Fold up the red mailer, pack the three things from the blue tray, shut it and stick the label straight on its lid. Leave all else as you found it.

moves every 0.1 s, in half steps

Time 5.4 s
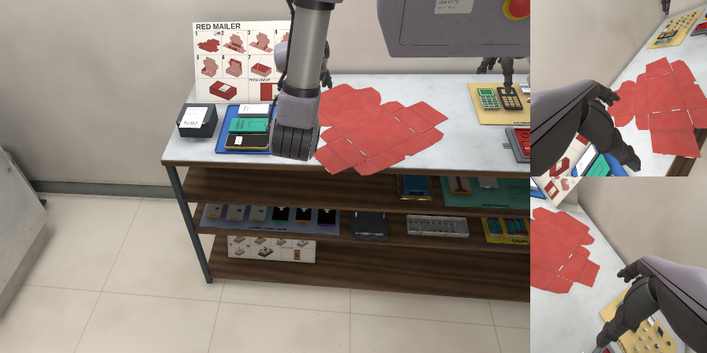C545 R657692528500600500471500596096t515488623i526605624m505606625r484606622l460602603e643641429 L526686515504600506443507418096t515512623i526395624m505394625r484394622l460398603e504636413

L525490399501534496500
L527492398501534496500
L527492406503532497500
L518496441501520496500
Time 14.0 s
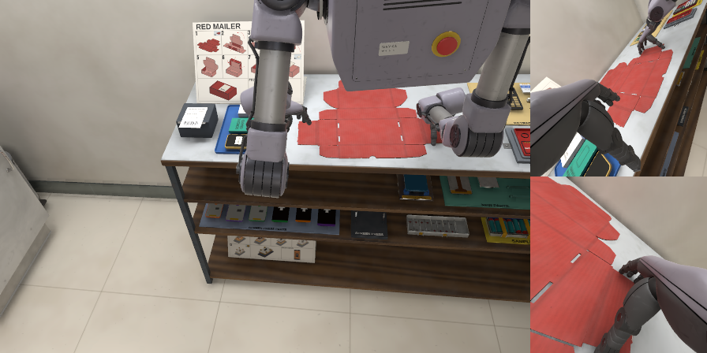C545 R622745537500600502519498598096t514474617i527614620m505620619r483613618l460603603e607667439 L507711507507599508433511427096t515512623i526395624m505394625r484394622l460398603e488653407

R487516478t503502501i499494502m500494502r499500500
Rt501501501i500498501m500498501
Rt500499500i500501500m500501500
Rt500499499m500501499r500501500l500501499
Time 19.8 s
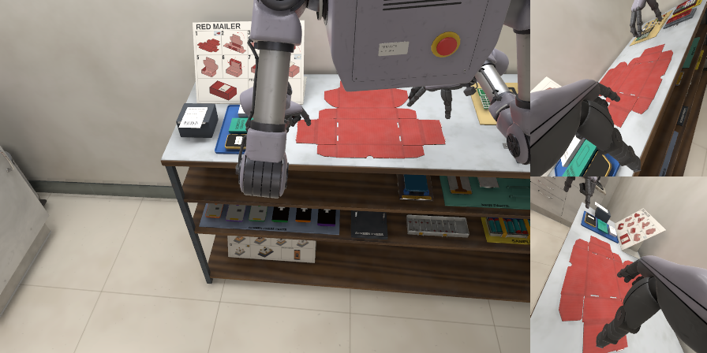C545 R612710523492599506419490557096t515488623i526606624m505607625r484607621l460603603e634663428 L506711506507599508433510427071t515512623i526396624m505456577r489460573l473463569e488653407

Lr500499495l500500495
Ll500499496 B504499496
Lr500500499 B516499485
B532497471
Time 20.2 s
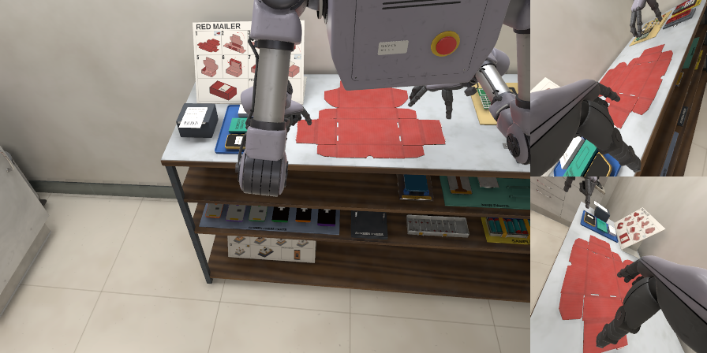C545 R613711523492599506420490559096t515488623i526606624m505607625r484607621l460603603e634663429 L508711509507599507431510428071t515512623i526396624m505457575r489460566l473462559e488653411

B542497463
B542497463
B532498472
B515498486
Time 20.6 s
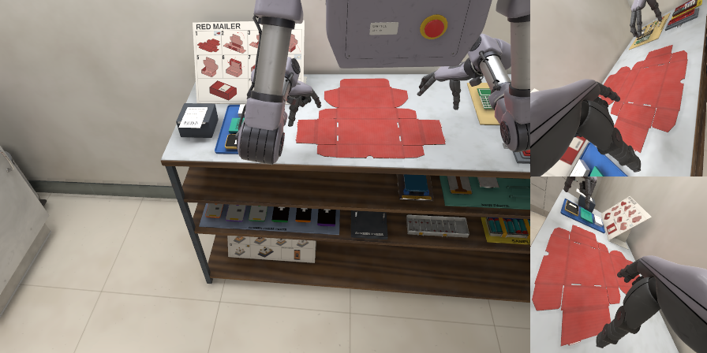C545 R623710535492599507426489566096t515488623i526606624m505607625r484607621l460603603e634663438 L516710531508599507425511435071t515512623i526396624m505457575r489460566l473462559e486653434

hold
hold
hold
hold
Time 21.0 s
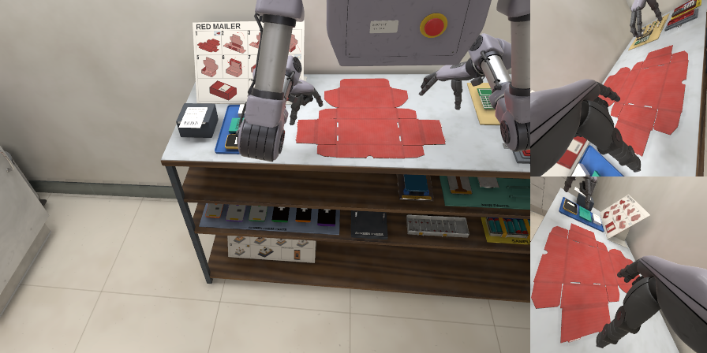C545 R623710535492599507426490567096t515488623i526606624m505607625r484607621l460603603e634663438 L517711531508599507424510435071t515512623i526396624m505457575r489460566l473462559e487653435

hold
hold
hold
R478518511499484498500 L525524484493500494500t500498500i499506501
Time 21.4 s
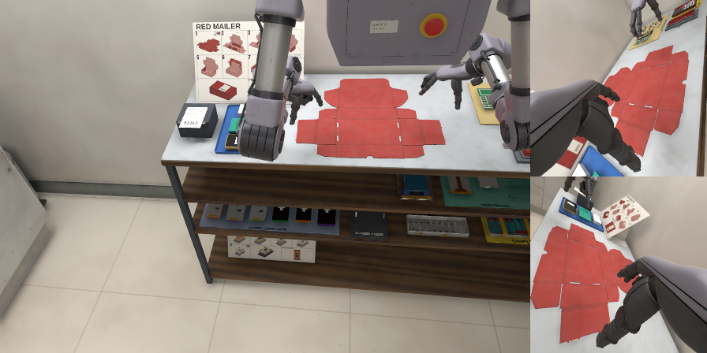C545 R623710535492599507426490567096t515488623i526606624m505607625r484607621l460603603e634663438 L517711531508599507424510435071t515512623i526396624m505457575r489460566l473462559e487653435

R458536520498468493500 L551548470485498488500t500495501i499509501
R447542527496462493500 L563558465481498485500t500492501i499511501
R447542527496462493500 L564558463481498485500t500491501i499510499
R448542525496462493500 L562558461481498485500t500490501i499511494
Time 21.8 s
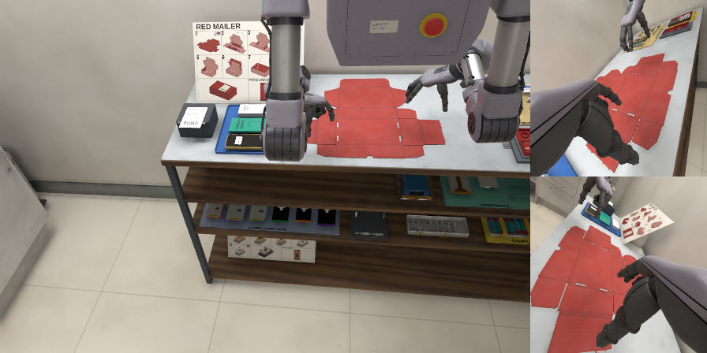C545 R614719540496600503412495546096t515488623i526606624m505607625r484607621l460603603e619668452 L529722524517598495426510433056t515504624i525408625m505457575r489460566l473462559e501656434

R448542525496462493500 L562558463481498485500t500490496i499510489
R448542525496462493500 L561556464481498485500t500489491i499510486
R450546524498464493500 L561558464483498485500t500489487i500503493
R462556517498472493500 L552562468485498486500t500491487i500504495
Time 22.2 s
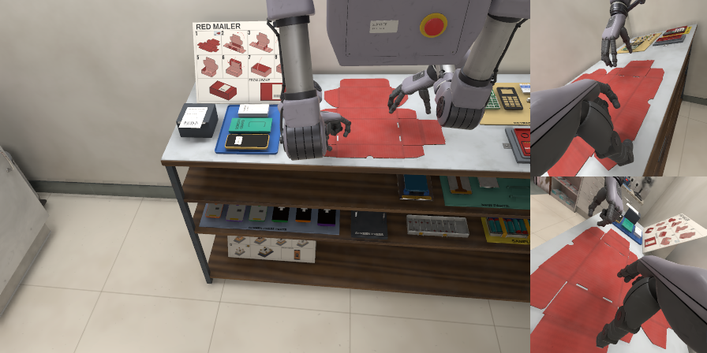C545 R603728545501600500402501520096t515488623i526606624m505607625r484607621l460603603e606668467 L543734516528594483428509431035t515489616i524422612m505457575r489460566l473462559e512657436

R477566508499484496500 L540560473489498489500t500494500i499506498m500500499r500500499
R488562505501492498500 L523538485493498494500t500501500i500501498r500501500
R498548501500498500500 L508512494t500499497i500500499r500500501
R500536500 Lt501492496i500506498m500500499r500500499l500500499
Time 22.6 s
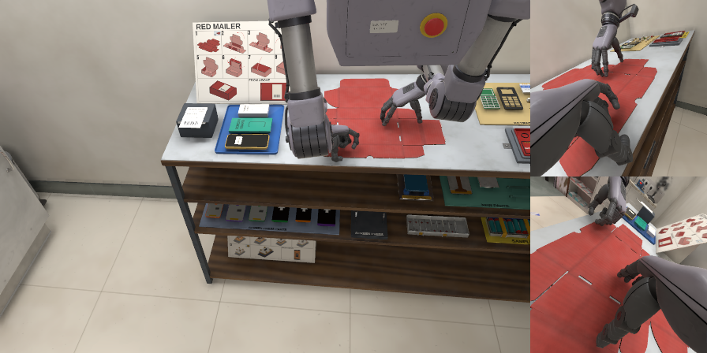C545 R600741546503600500401503512096t515488623i526606624m505607625r484607621l460603603e605667473 L548742512533592478430509430030t515485612i524424609m505456574r489460566l473462559e514658439

R500528500 Lt500501498i500499500m500500501r500499500l500500501
R501522498 Lt500501500i500499501m500500501l500500501
R501518498 Lt499503499i500496501
Lt500500499
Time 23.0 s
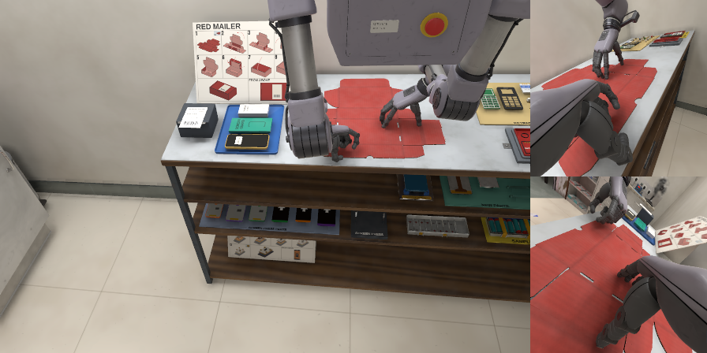C545 R600742546499600501401499512096t515488623i526606624m505607623r484607621l460603603e607668474 L549742512533592478430509430028t516484609i524425610m505457574r489460566l473462560e514658439

Rm500500503 Lt500500499
hold
hold
Rm500500503 L496500501
hold
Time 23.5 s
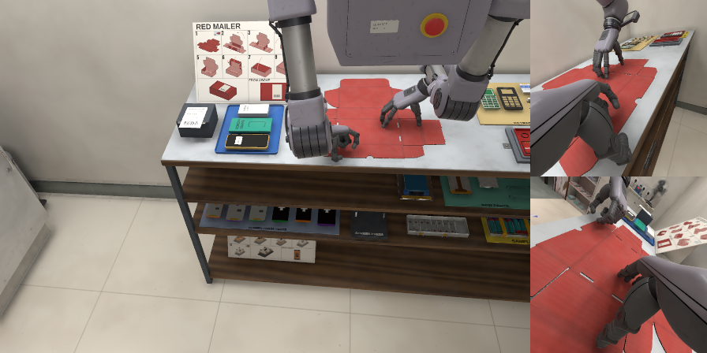C545 R600742546498600501401498511096t515488623i526606624m505606624r484607621l460603603e607668474 L548742512533592478429509430028t515484608i524424610m505456574r489460566l473462560e514658439

Rm500500503 L496498501
hold
hold
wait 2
Rt499501499
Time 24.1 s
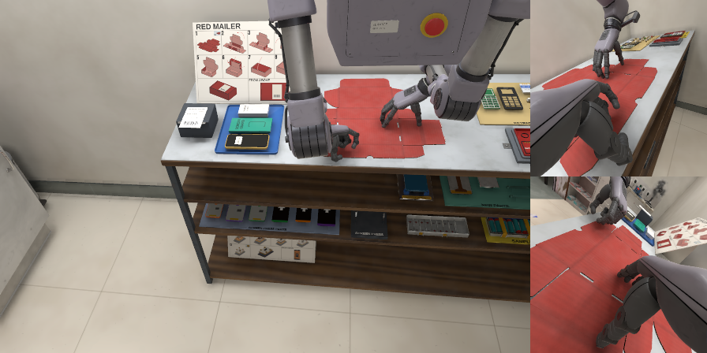C545 R600742546498600501401498511096t515488623i526606624m505606625r484607621l460603603e607668474 L548742512533592478430509430028t515484608i524424610m505456574r489460566l473462560e514658439

hold
Rt500502500
Rt500500501
hold
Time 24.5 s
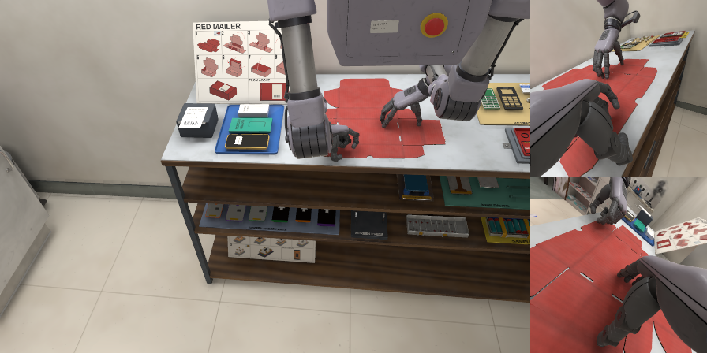C545 R600742546498600501401498511096t515489623i526606624m505606625r484607621l460603603e607668474 L548742512533592478430509430028t515484608i524424610m505456574r489460566l473462560e514658439

Rt500499500
hold
R498520499t501498499 L500506500
R498526499 L502516499
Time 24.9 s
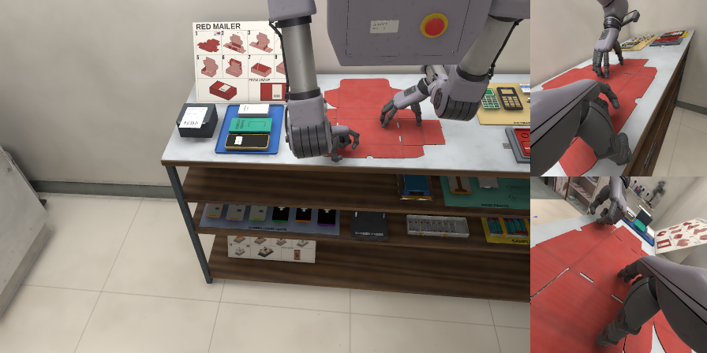C545 R600742546498600501401498511096t515488623i526606624m505606625r484607621l460603603e607668474 L549743512533592478430509430028t515484608i524424610m505456574r489460566l473462560e514658439

R498528499 L502520499
L500518500
R499528498 L497514505
Rt500501500 L497506518
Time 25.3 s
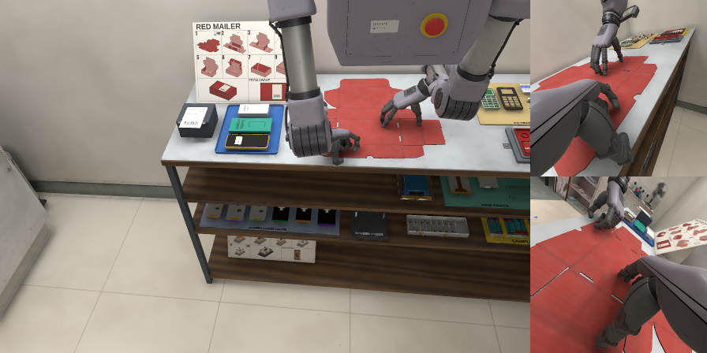C545 R600742546497600501401497511096t516487622i526606624m505606625r484607621l460603603e608668474 L549746512533592478430509430029t518484608i524424610m505456574r489460566l473462560e514659441

Rm500501503 L500504525
Rt500503501 L502502530t497499501
Rt500504501m500501503 L500502523t496499501
Rt500505501 L498502514
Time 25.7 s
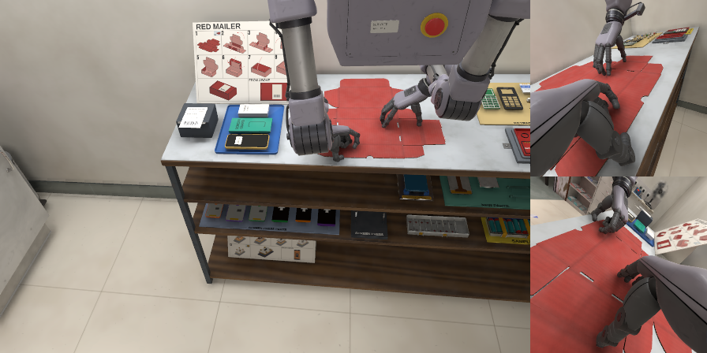C545 R600742546497600501401497511096t515488622i526606624m505607625r484607621l460603603e608668474 L550746516533592477430508429030t519485609i524424610m505456574r489460566l473462560e514661444

Rt500505501 Lt495498500
Rt500504501 L496498507505500497500t494498500
L497494505505500495500t493497500
L497492505505500495500
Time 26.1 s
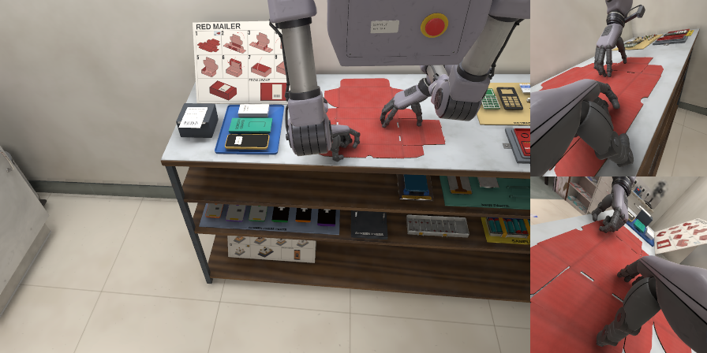C545 R600742546498600501401497511096t516489623i526606624m505608625r484607621l460603603e608668474 L550745516535591479430510429030t515485609i524424610m505456574r489460566l473462560e514661444

Rm500499503 L496488507508502494500t495497499
L496482507511502490500t497496499
L496474509513500489500
Rt498503500 L496468509514500485500
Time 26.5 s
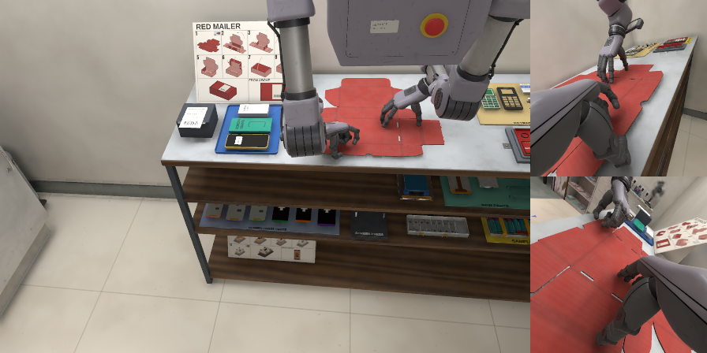C545 R600742547498600502401497512096t517490623i526606624m505608625r484607621l460603603e608668474 L550742517541590486431520430029t512484609i524424610m505456574r489460566l473462560e511660442

Rm500498502 L496464514515500483500t499495498
Rt497502500 L496464515514500487500t502500499
L498462522511500490500t503502500
Rt497503501m500497503 L502460532t503502501
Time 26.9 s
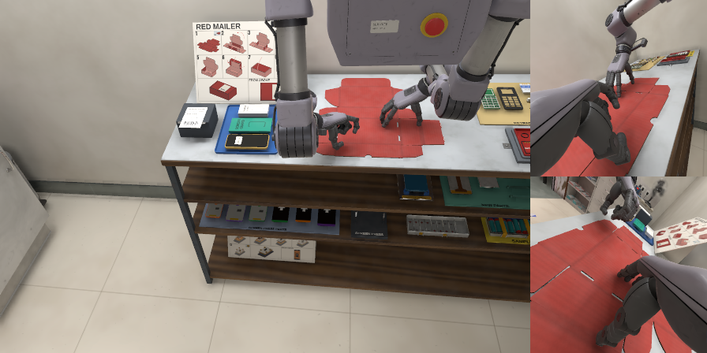C545 R600742547498600501401498512096t517489622i526606624m505608625r484607621l460603603e607668474 L551734522548587494433532433027t514483608i524424610m505456574r489460566l473462560e506660441

L501468542
Rt497503501m500497503 L503478552
R497528495 L504492557
Rt496504500m500496503 L504506557
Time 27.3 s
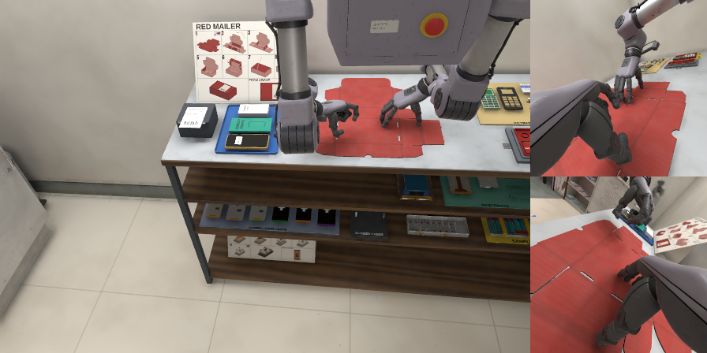C545 R600742547498600501401498512096t516489623i526606624m505607625r484607621l460603603e607668474 L552730533549587494433532433028t515483609i524424610m505456574r489460566l473462560e507662447

Rt496503500 L505518553
L502528548
Rt496504501 L501534542
L500538537
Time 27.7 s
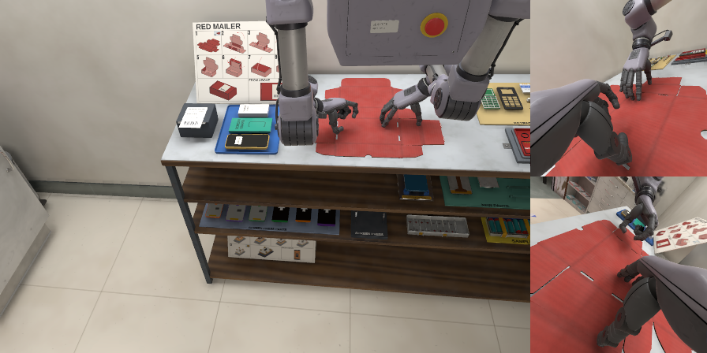C545 R600742547498600501401498512096t515489622i526606624m505607625r484607621l460603603e607668474 L553736543549587493433532433028t515483609i524424610m505456574r489460566l473462560e508666459

L500530525
Rt497504501m500496503 L497514512
L496504501500500500500
hold
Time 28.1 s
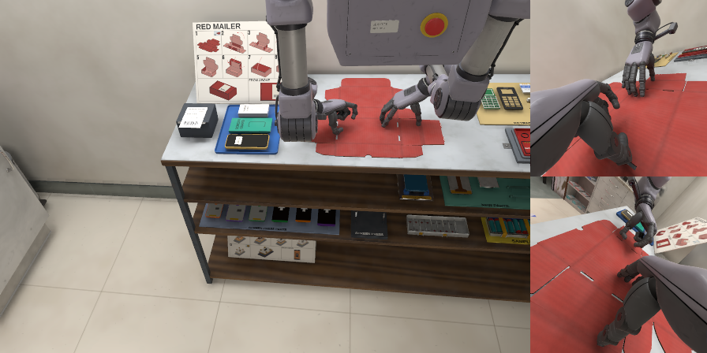C545 R600742547498600501401498512096t515489623i526606624m505607625r484607621l460603603e607668474 L553739545549587493433532433028t515483609i524424610m505456574r489460566l473462560e508667464

Rt498503500
Rm500495503
hold
Rm500495504
Rt498504501
hold
Rm500494504
hold
Rt498504501m500495503
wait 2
Rt499503500 L498500499
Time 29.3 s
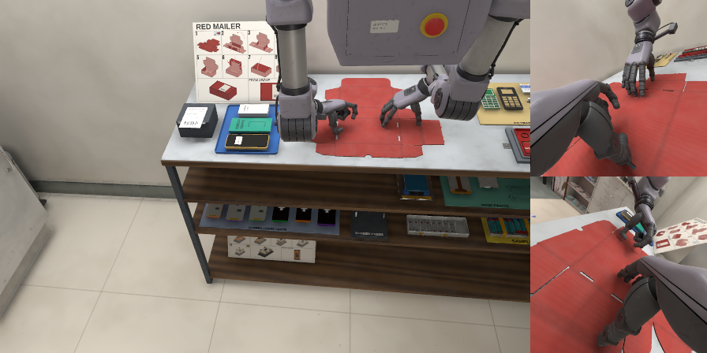C545 R600742547497600501401497512096t515489623i526606624m505607625r484607621l460603603e607668474 L553739545549587493433532433028t515483609i524424610m505456574r489460566l473462560e508667463

hold
L493482480500502500500
Rt499504501 L485458448500504500500
Rm500494503 L480454420499504502500
